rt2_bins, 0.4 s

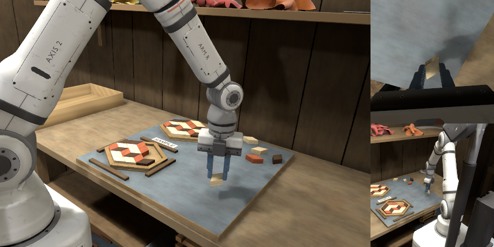R 482 -218 83, 0 0 -100, 43 -90 1, 29. Base. Camera -115 -536 495, 75 55 -37, 60 -80 4

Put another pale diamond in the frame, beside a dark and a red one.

0 129 168 128 130 127 68 254 128 128 128
